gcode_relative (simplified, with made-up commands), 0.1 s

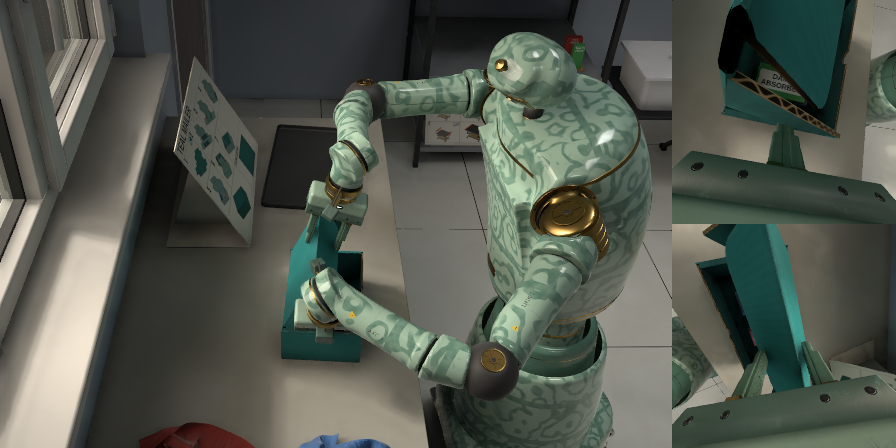R 543 65 909, 24 -4 -97, 96 -15 24, 48. L 554 221 810, -5 -44 -90, -99 14 -2, 0. Base. Camera 689 1274 1941, -11 -77 -63, -99 11 4

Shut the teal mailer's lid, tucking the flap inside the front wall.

T1 G91 G1 X-6.2 Y0.8 Z-9.2 A0.0 B-0.8 C0.0 S47.0
